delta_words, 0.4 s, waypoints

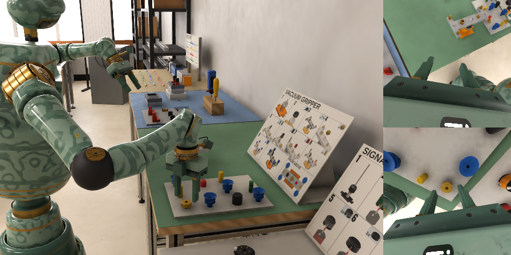R -13 504 903, 0 100 1, 84 1 -54, 50. L -247 317 1480, 57 77 -28, -44 -1 -90, 64. Base. Camera 555, 0 32 95, 100 0 0

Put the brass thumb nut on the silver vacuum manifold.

R down 25 tipaway 0 L right 0 B500500500
